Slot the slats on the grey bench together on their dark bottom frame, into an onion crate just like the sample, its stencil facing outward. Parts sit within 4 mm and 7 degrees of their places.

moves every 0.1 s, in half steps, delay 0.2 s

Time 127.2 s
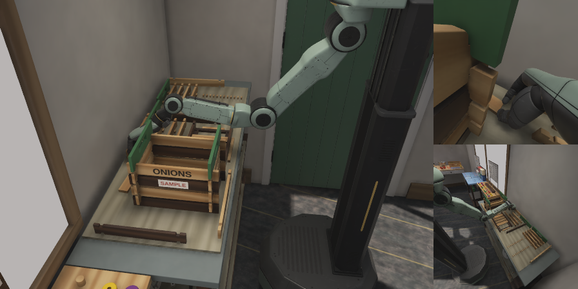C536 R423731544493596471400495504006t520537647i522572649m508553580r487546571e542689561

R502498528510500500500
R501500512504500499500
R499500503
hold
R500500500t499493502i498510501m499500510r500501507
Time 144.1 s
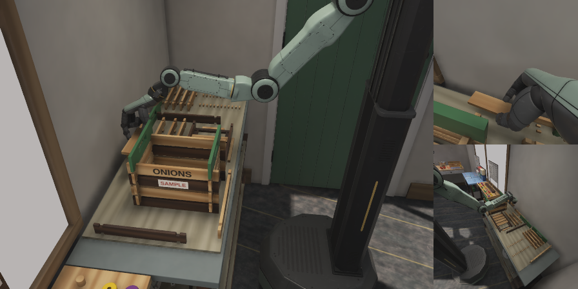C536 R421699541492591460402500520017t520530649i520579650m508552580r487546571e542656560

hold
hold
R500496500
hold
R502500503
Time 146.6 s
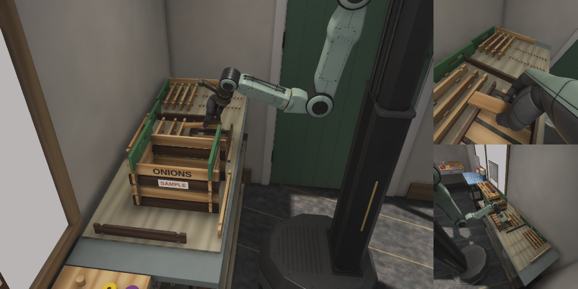C536 R490715589462591480511526596017t519530649i520579650m508552580r487546571e596675560

R520502508
hold
hold
hold
R500504500
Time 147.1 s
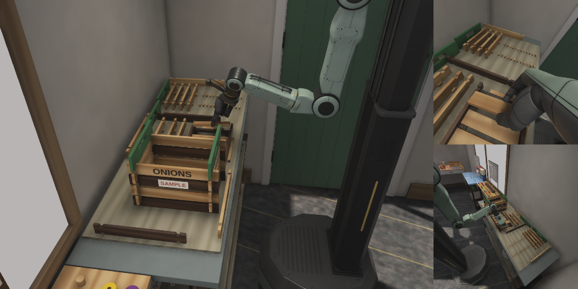C536 R495716592462591481515526595017t519530649i520579650m508552580r487546571e600676560

R501508502497502502500
R504510502496502505500
R501510502498502504500
R500510500
R500512500
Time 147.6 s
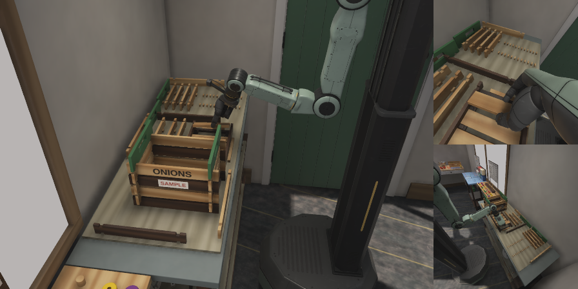C536 R496718592460589480516528595017t519530649i520579650m508552580r487546571e601676560

R498510501
R496508501
R494506502
R496506501
R498508501
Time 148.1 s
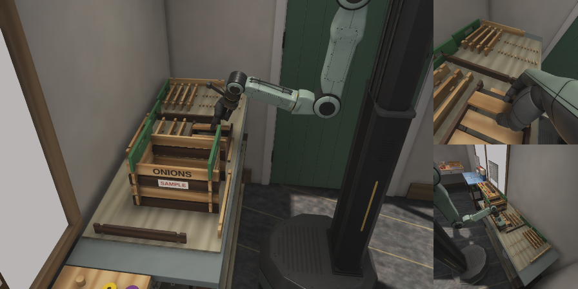C536 R495721592460589480516528594017t519530649i520579650m508552580r487546571e601676560

R500510500499500503500
R502512499501500504500
R502512499502500506500
R502512499500500507500
R503512501499500506500
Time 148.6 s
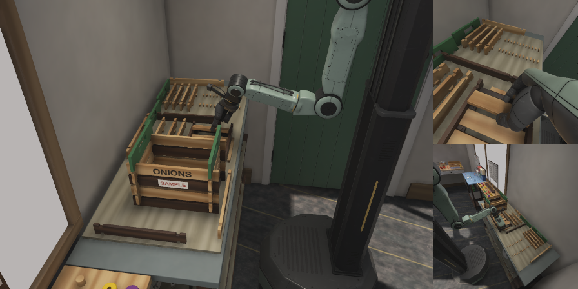C536 R495724592457588480515528595017t519530649i520579650m508552580r487546571e603676559

R503512501501500504500
R503512501501500504500
R502510499
R500508500503500501500
R500506500504500499500
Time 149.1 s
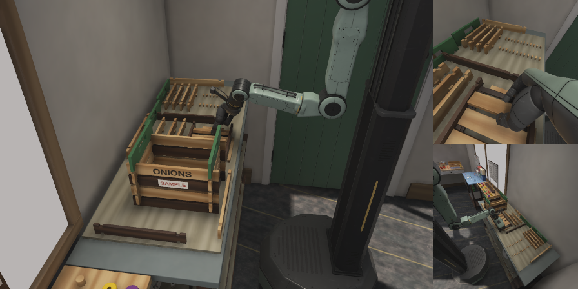C536 R495727592454586480514529595017t519530649i520579650m508552580r487546571e606676559

R500504500506500498500
R499502503509500499500
hold
R501502502
hold
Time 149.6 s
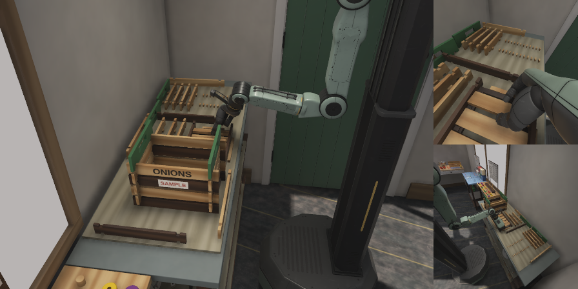C536 R495727592454588485514524596017t520530649i520579650m508552580r487546571e606676559

hold
R500502500t501510498i502492498
Rt500501500i500499500
Rt500499500i500501500
R500500500
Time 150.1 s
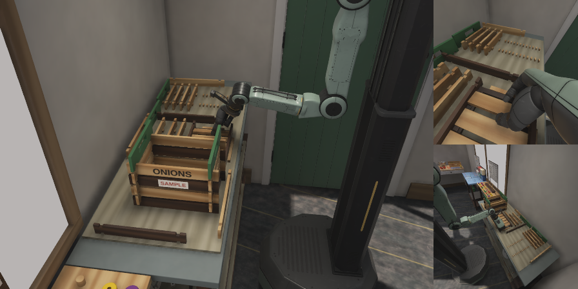C536 R495728592454588485514524596018t520529649i521579650m508552580r487546571e606676559

R500500500t500499500i500501500
R500498500t500498500i500501500
R500494500t500495500i499505500
R500490500t500493500i499509500m500500503r500501504
R500486500t499493500i499507500m500500507r500501505
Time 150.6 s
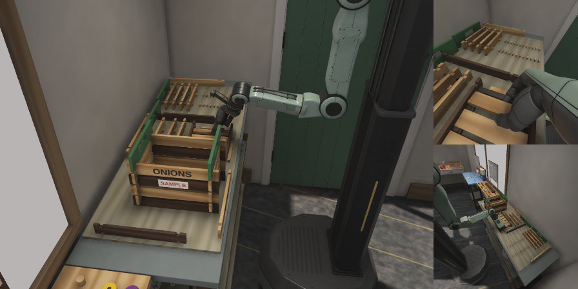C536 R496727593454588485514524596021t520527649i520582650m508552580r487546571e606676559

R499484498i500503500m500500507r500501505
R499490498t499496500m500500506r500502504
Ri500499500r500502503
Rt500499500r500501502
Rt499500500
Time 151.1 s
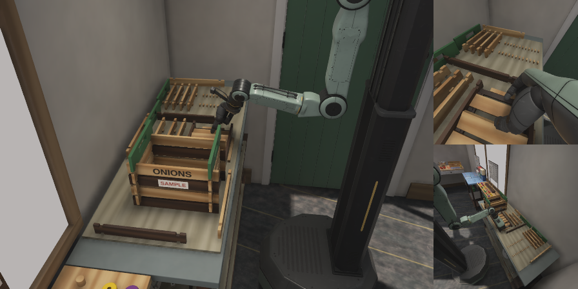C536 R495724592454588485514524596030t519521649i520589650m508552589r487548578e606676559

Rr500500501
R499502503t500501500
R501504504
R502506506t500502500
R502506506t500502500
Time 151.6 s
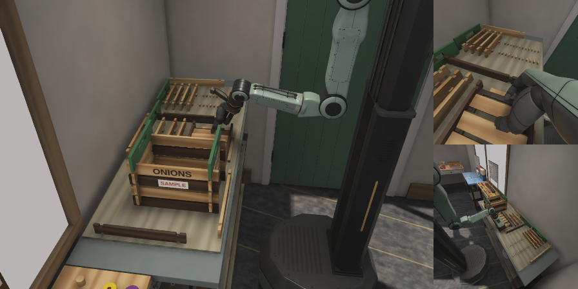C536 R495725593454588485514524596029t519522649i520588650m508552589r487548580e606676559

R500504507m499501501
R500504507
R501500509t500501500
R501496509
R502490506
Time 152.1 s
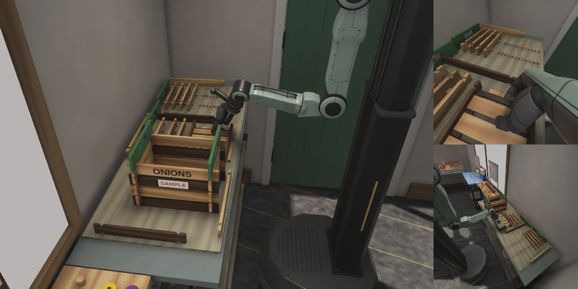C536 R496726595454588485514524596027t519524649i520588650m508553590r487548580e606676559

R501482504
R499476503
R500474500
R500484500
hold
